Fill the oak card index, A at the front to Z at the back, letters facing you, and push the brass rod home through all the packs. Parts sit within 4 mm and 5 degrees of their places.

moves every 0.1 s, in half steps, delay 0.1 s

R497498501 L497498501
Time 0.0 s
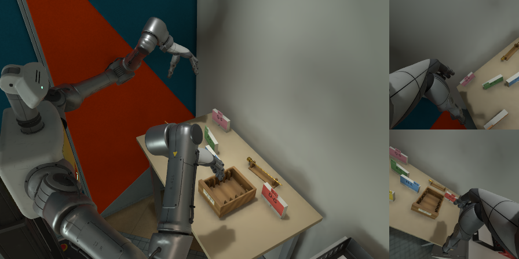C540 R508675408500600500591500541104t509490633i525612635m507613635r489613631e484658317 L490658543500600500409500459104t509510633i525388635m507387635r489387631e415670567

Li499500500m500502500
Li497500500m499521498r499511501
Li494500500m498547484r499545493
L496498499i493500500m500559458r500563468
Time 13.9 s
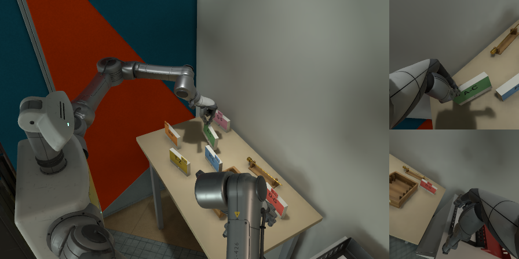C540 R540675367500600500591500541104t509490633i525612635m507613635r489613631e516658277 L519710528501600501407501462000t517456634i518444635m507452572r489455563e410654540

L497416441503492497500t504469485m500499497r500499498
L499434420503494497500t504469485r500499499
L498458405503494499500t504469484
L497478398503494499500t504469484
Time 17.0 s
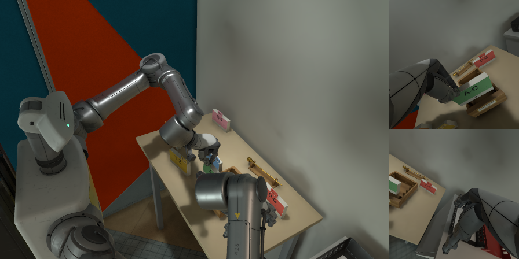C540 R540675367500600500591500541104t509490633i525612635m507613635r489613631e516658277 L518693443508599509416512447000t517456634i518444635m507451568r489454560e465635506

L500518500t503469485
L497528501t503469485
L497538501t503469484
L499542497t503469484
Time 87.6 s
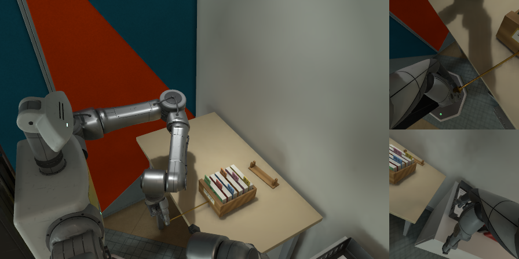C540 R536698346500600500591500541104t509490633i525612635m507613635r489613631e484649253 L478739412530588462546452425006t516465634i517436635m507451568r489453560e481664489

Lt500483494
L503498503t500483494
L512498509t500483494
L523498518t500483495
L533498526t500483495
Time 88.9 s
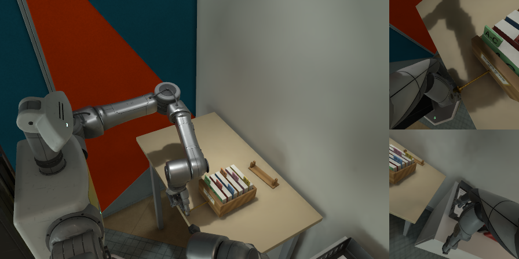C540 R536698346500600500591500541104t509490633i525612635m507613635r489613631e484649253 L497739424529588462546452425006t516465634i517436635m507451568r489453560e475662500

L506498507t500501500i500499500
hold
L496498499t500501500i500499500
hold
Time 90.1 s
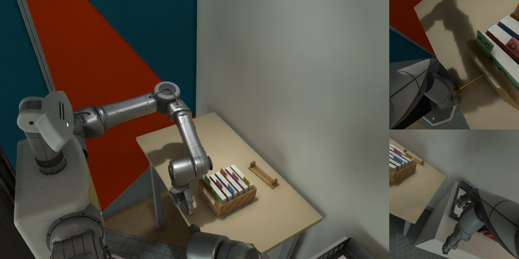C540 R536699346500600500591500541104t509490633i525612635m507613635r489613631e484649253 L499739424529588462546452425015t515471634i516427636m507453574r489457570e475662500

L509484471496502505500r500500501
L527488491m500500502
L538494517m500500502
L544496530m500500502
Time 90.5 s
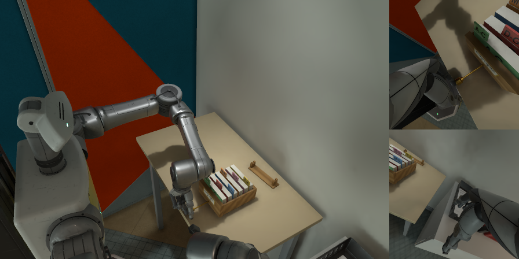C540 R536699345500600500591500541104t509490633i525612635m507613635r489613631e484649253 L500737419525588460547452426015t515471634i516426636m507454576r489457571e477662497

L547496533m500500503
L542498529i501503499
L532498523m500499502
L523498518
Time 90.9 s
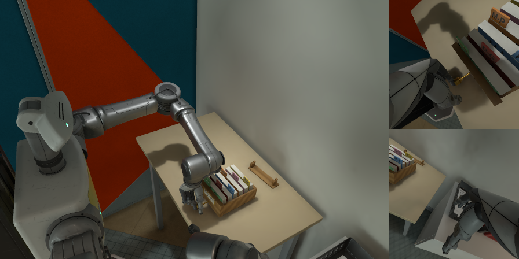C540 R536698346500600500591500541104t509490633i525612635m507613635r489613631e484649253 L509737424525588459547452426016t515471634i516426636m507454579r489457571e475662499

L518498515i501503500
L516498513
L515498512
L510498508
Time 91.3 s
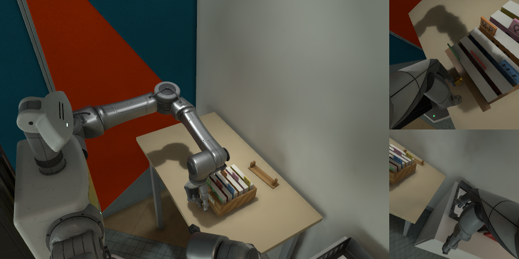C540 R536698346500600500591500541104t509490633i525612635m507613635r489613631e484649253 L513736427525588459547452426015t515471634i516427635m507453580r489457571e475662500

hold
hold
hold
L488482498t499503500i501499500
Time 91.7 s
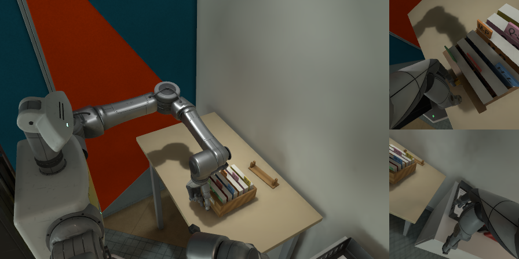C540 R536698346500600500591500541104t509490633i525612635m507613635r489613631e484649253 L514736428525588459547452426015t515471634i516427636m507453580r489457571e475661500

L476462495t499507500i501494500e497474503
Re500498500 L461438506t499510500i501489500e486456518
L452420524t498511500i499488500
L447410544t498510500i499489500
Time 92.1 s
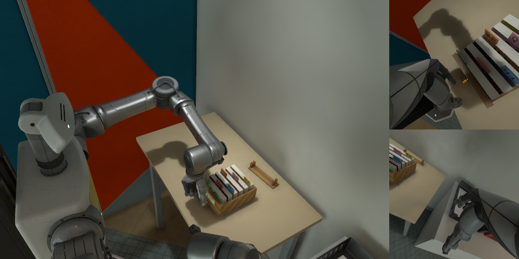C540 R536698346500600500591500541104t509490633i525612635m507613635r489613631e484650253 L509727428526588460547452426027t514479634i517420636m507453580r489457571e473656501

L445414554t499506500
L449414555i500497500
L450416551
L458432542
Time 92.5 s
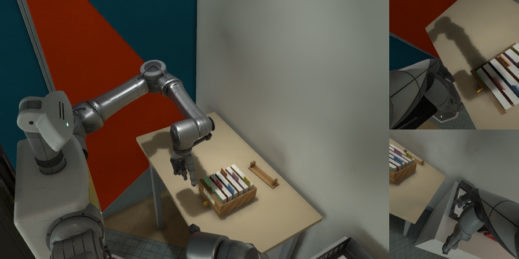C540 R536699346500600500591500541104t509490633i525612635m507613635r489613631e484649253 L499709439526587459547452426038t512487634i516411636m507453580r489457571e463645512

L469450531
L483474517
hold
hold
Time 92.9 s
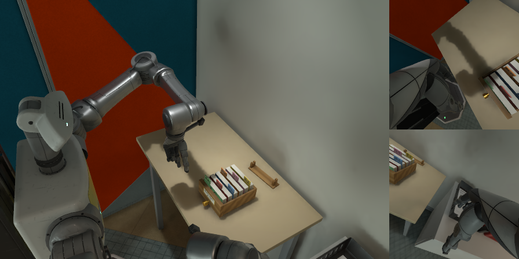C540 R536698346500600500591500541104t509490633i525612635m507613635r489613631e484649253 L493700444526588459547452426039t512487634i516411636m507453580r489457571e454639518

hold
hold
hold
L495498502
hold
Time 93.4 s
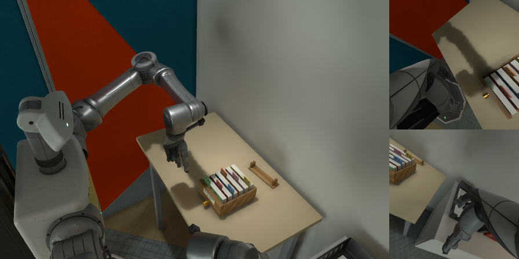C540 R536698346500600500591500541104t509490633i525612635m507613635r489613631e484649253 L493700444526588459547452426039t512487634i516411636m507453580r489457571e454639518

hold
hold
L505514491t501497500i500503500
L512530479t501494500i500507500
L524550466t502491500i500510500
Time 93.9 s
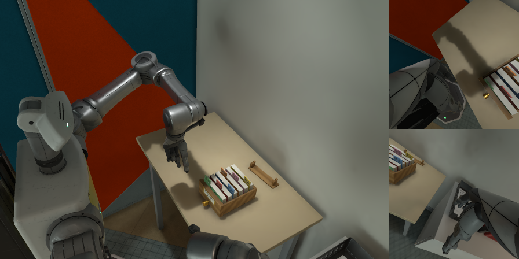C540 R536698346500600500591500541104t509490633i525612635m507613635r489613631e484649253 L494701444526588459547452426038t512486634i516412636m507453580r489457571e455639518

L532562457t502491500i500511500
L535570449t501492500i500506500
L535572447t501493500i500506500e554542450
L537576450t500499499i500506499e550546449
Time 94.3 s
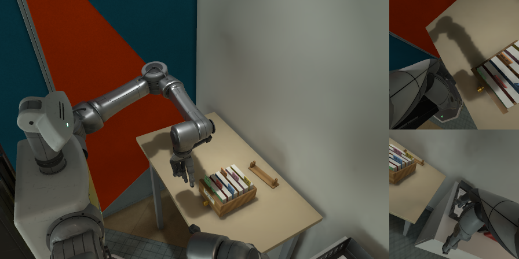C540 R536699346500600500591500541104t509490633i525612635m507613635r489613631e484649253 L500714435525588460547452426022t514476634i517423636m507453580r489457571e465647510

L537576454t501489497i502517496m500500498r500499498e542546452
Re500500500 L534576473t500499500i499501500m500500501r500500501
L530570494t500496500i500503500m499500500r499500500
L528544511t500490498i501507498m500500497r500500498
